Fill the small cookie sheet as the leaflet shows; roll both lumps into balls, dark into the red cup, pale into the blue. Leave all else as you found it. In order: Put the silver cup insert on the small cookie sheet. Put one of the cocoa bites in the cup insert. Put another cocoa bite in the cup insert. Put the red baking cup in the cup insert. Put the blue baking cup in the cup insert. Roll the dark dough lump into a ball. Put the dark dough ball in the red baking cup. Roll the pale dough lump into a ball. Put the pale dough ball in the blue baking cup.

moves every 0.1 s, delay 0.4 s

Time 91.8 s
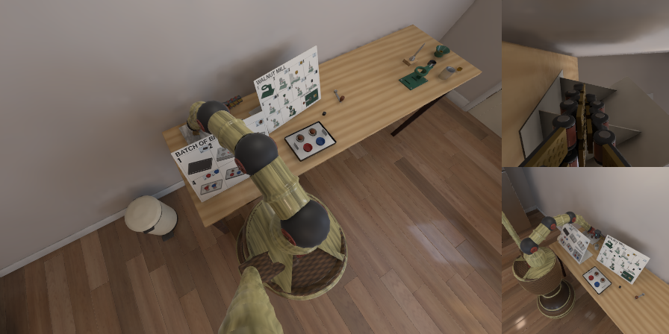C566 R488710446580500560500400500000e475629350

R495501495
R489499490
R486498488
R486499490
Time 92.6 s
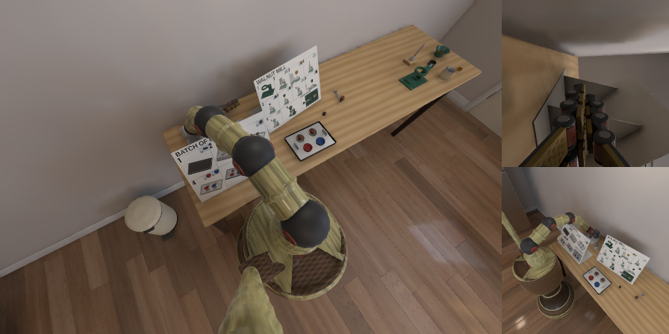C566 R483713442580500560499400500000e473633349

R530497501
R533497489
R518498482
R496499481
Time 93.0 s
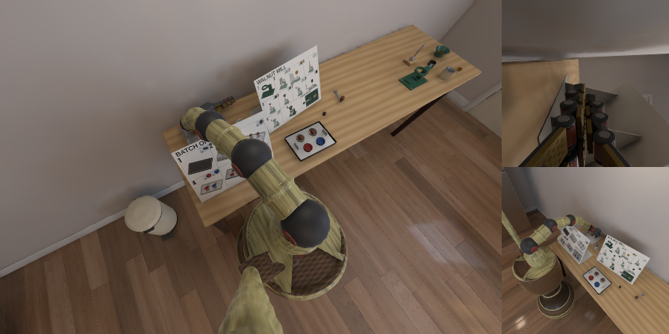C566 R480714449581500559500400500000e472640349

R474499481
R464499482
R469498483
R485498483
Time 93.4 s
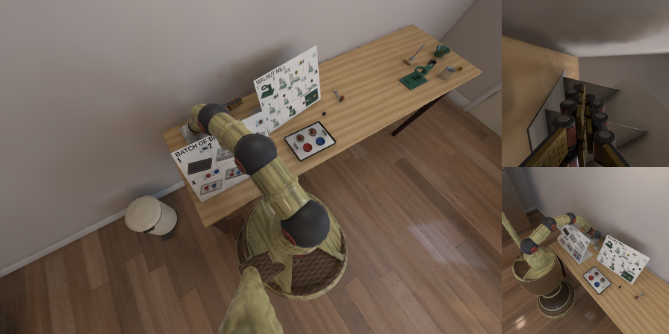C566 R488714445580500560500400500000e475632350

R508498482
R524498484
R529499492
R523499503
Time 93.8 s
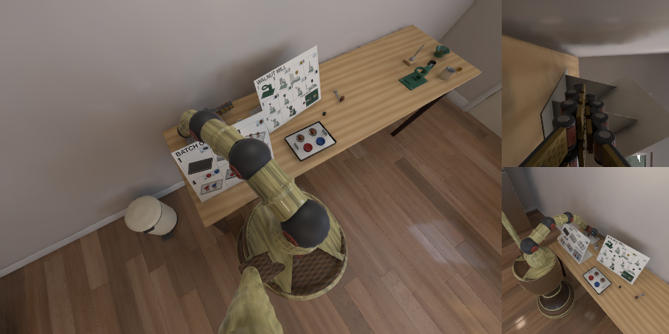C566 R476714438580500560500400500000e469634345

R507499518
R492498531
R486498536
R490498534
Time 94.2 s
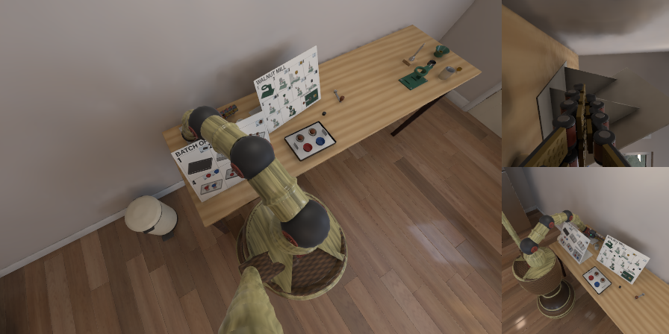C566 R483714433580500560500400500000e470628345

R505498522
R519497507
R528497491
R528497481
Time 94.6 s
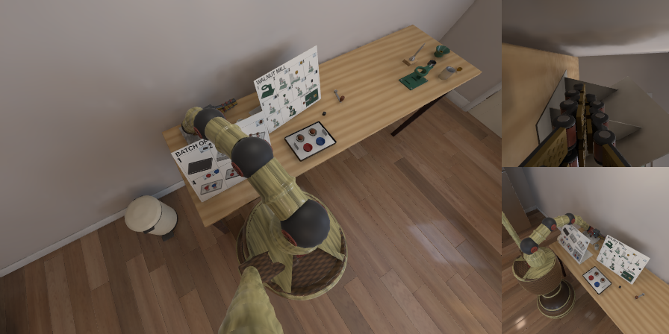C566 R481714446581500559500400500000e472635348

R511499479
R490499483
R470499490
R461498495
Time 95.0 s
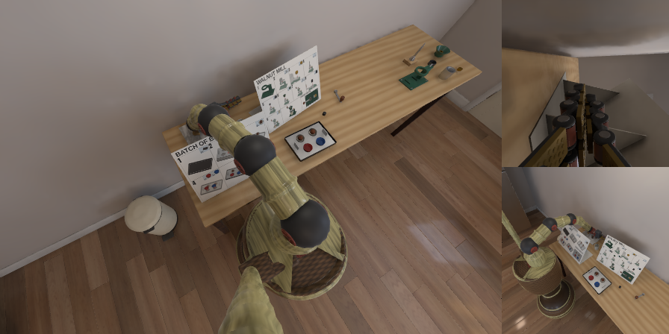C566 R488713447580500560500400500000e475634350

R466499493
R480499488
R501497482
R518497478
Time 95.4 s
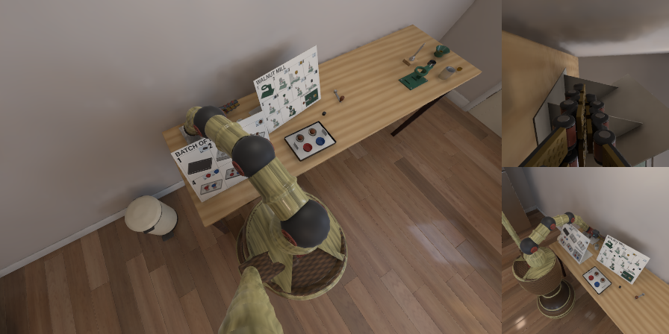C566 R481713441580500560500400500000e472632348

R525498484
R523499496
R513499515
R503499529
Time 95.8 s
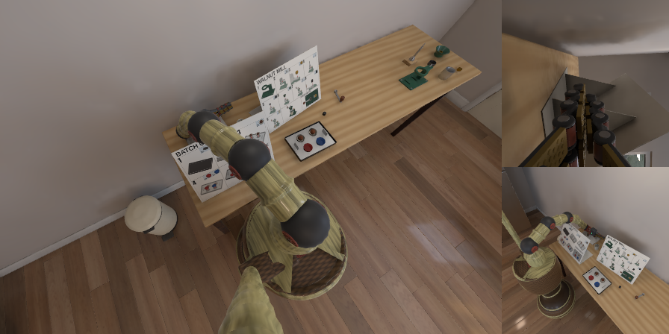C566 R476713436580500560499400500000e468634344

R499498523
hold
hold
R501497498
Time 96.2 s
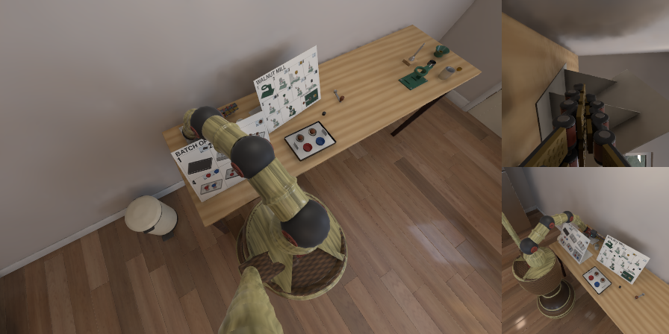C566 R482713436580500560500400500000e470630346

hold
hold
R501498517
R502498530
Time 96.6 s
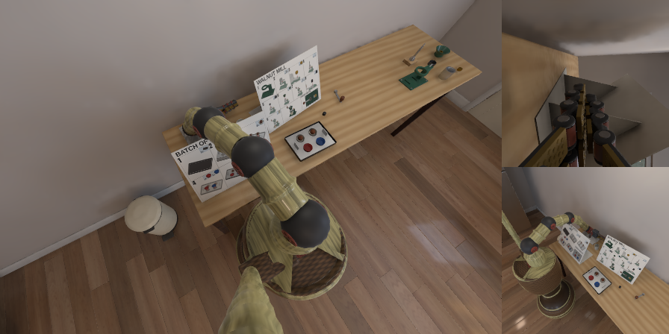C566 R482713441580500560499400500000e472633347

R512498522
R521499502
R525497483
R520497473
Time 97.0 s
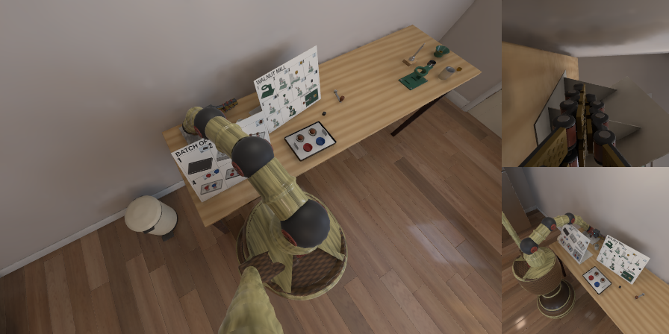C566 R482713446580500560499400500000e472634349

R504498477
R486499487
R469500500
R461499507
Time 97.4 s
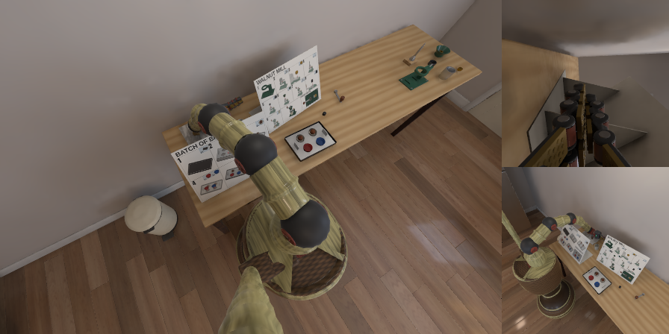C566 R490713445580500560500400500000e475632350

R465498504
R478498495
R496497482
R511497474
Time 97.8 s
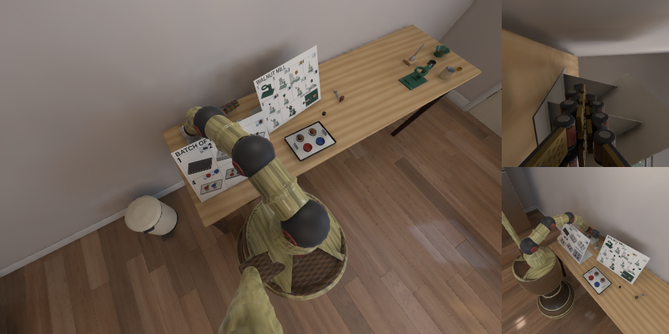C566 R481713442580500560499400500000e472632348

R519498478
R520499489
R517499511
R512498530
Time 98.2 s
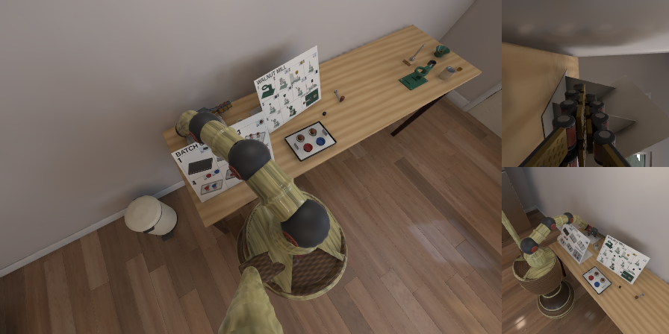C566 R474713439580500560499400500000e468636344

R512498538
R513498535
R517498516
R521497495
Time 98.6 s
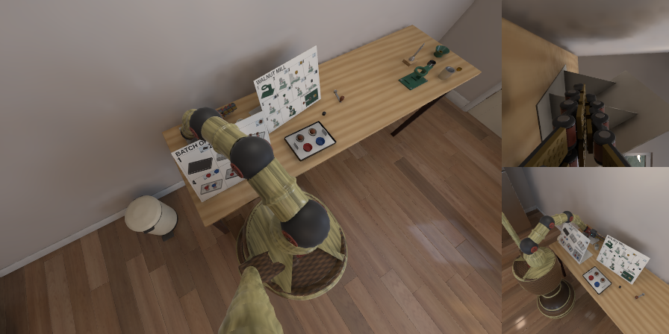C566 R481713438580500560499400500000e470631345

R518497477
R511497469
R497499477
R483499492
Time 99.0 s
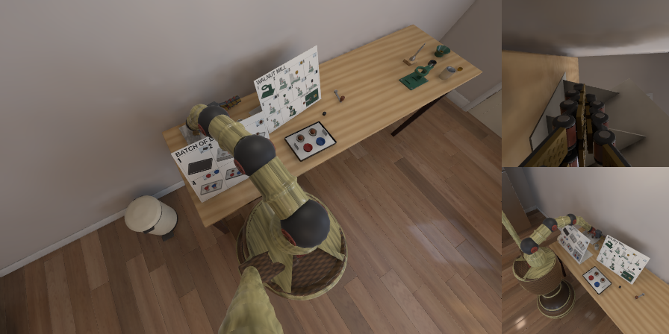C566 R486713448581500559500400500000e475635350

R471500509
R465499519
R469498515
R478498503
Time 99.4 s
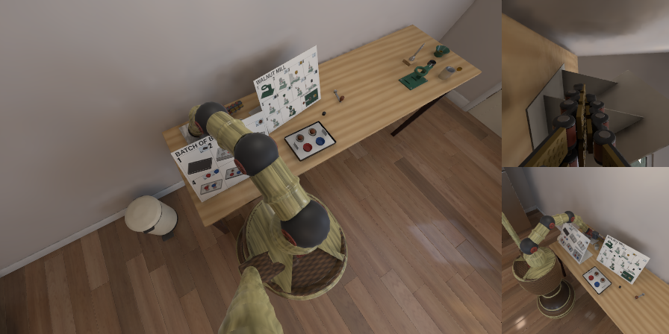C566 R488713439580500560499400500000e474628348

R491497485
R502497472
R511497473
R516498484
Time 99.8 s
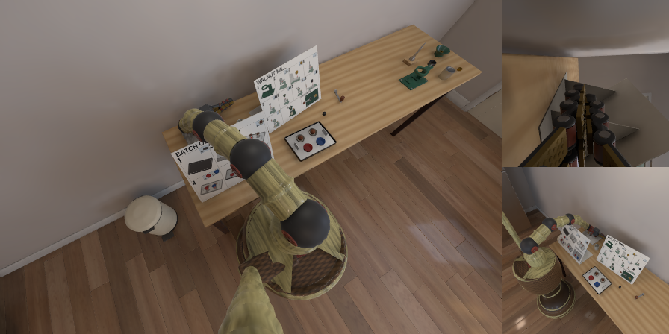C566 R476713444581500559499400500000e470638347

R520499506
R521499524
R516498525
R509497514
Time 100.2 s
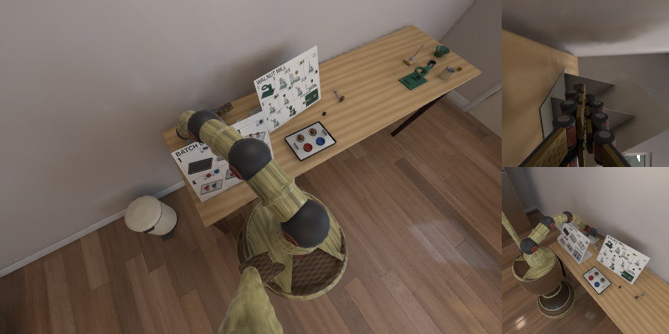C566 R476713435580499560499400500000e468633344

R502495500
R498494492
R498493493
R500492497
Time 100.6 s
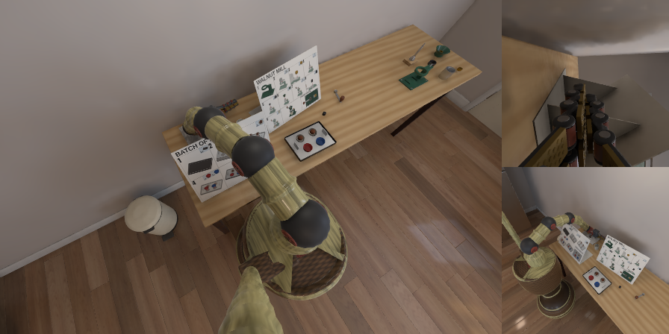C566 R483713442580500560499400500000e472633347

R502489500
R502487500
R501489500
hold
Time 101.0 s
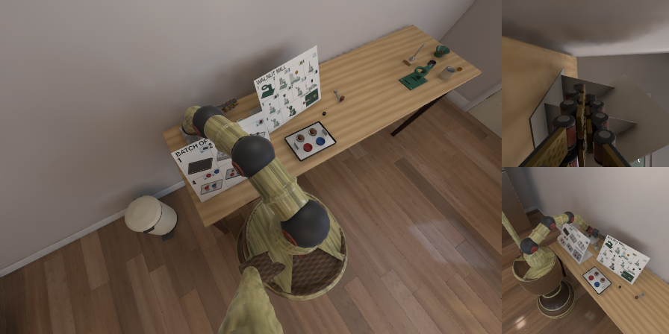C566 R482711441580499560499400500000e472631347

R501498499
hold
hold
hold
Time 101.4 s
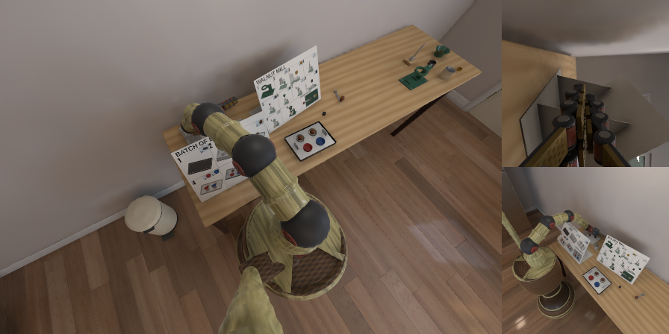C566 R482707441580499560499400500000e472627347

R502498499
hold
R502498499
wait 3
R498492497498500503540
R495488495496500506540
R492490492493500511540
R491499490489500514540
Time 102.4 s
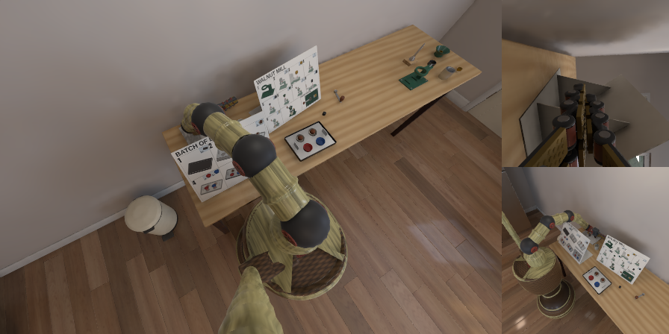C566 R482707441580499560499400500000e472627347

R489501491488500515540
R490503491488500515540
R490504491488500516540
R490503491488501516538
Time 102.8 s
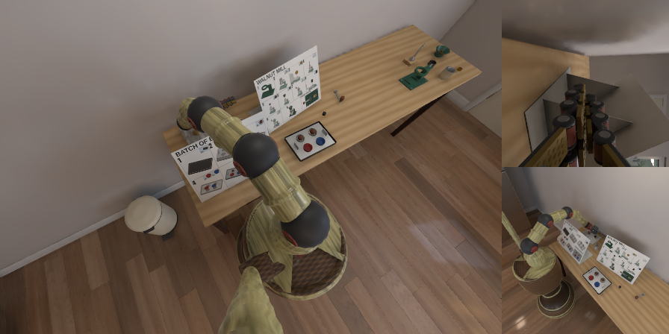C566 R480705439579513560510401508000e472619345

R490502491488501516500
R489503490488500516500
R489502490488500516500
R489502490488500516500
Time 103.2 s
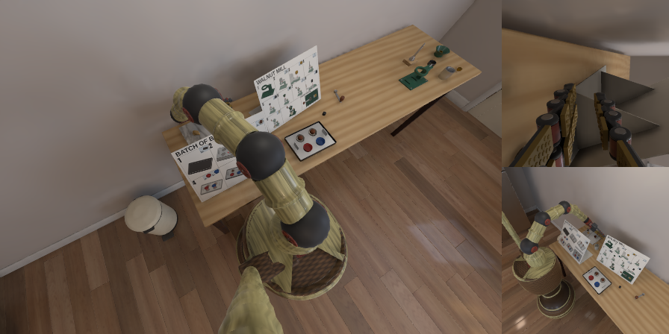C566 R474707435573540555532408524026e473605342

R490503491488500516500
R490503491487500516500
R490503490487500516500
R489503490488500516500
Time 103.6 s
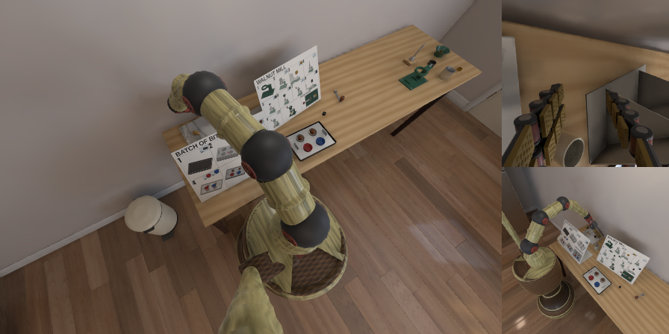C566 R469709431561564546551423539051e477593340

R490503490488501516500
R490503490487500516500
R490503490487500516500
R489502490488500516500
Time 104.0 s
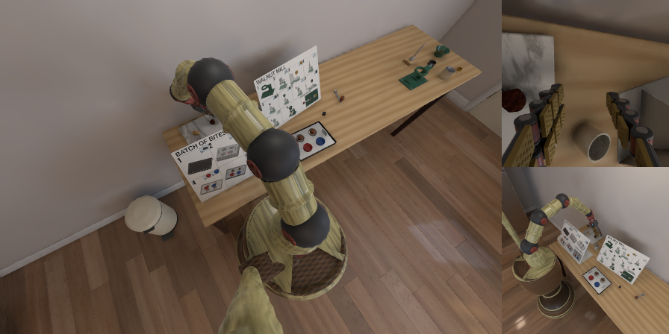C566 R463711427544583533566445550051e482585340

R489502490488500516500
R490502490488500515500
R492501492490500513500
R494501494492500511500
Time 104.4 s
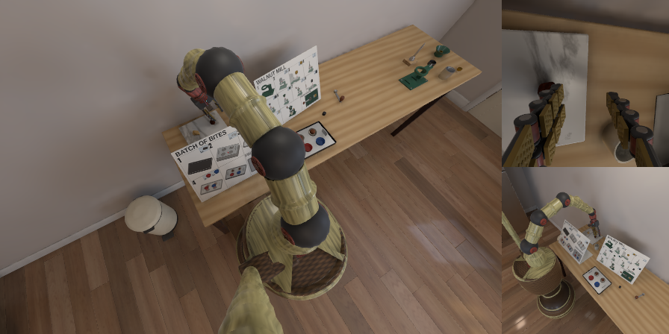C566 R458713423524596517576471557051e488580342

R497500496
R500499498498500502500
hold
hold
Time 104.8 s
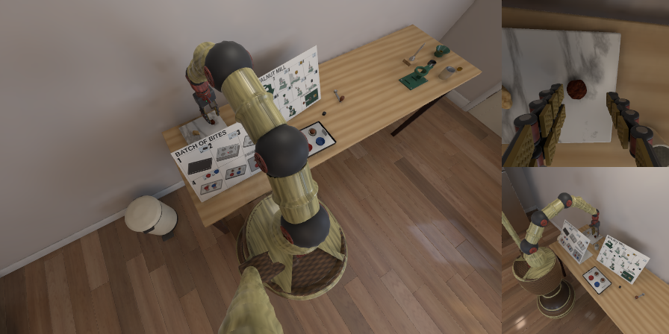C566 R453714420504600503580495560051e493579345

hold
hold
R502499499
R502500499
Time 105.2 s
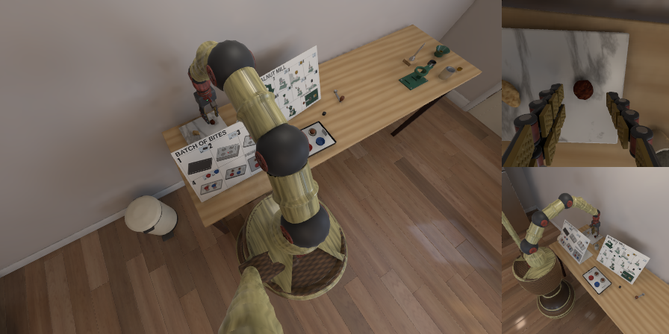C566 R452714419501600500580499560051e494579346

hold
hold
hold
R501501499500504500491
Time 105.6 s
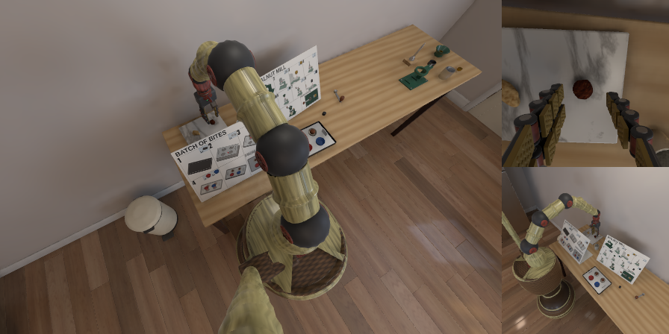C566 R452714419501600500580500560051e494579347

R500504500500507501500
R499506500500509501500
R499506500500510500500
R500507500500510500500
R500507500500509500500
